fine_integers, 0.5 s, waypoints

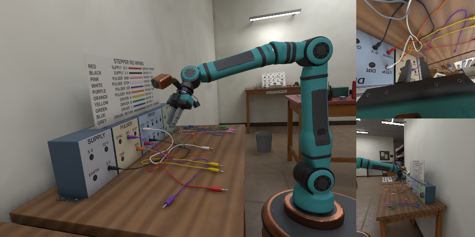R 540 472 140, 10 63 -77, -99 15 -2, 22. Camera 3 1161 310, 58 -80 -18, -81 -57 -9
53983,47150,13970,-16680,19220,5864,2198

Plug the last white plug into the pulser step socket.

48569,43457,12464,-26364,10250,7804,2198
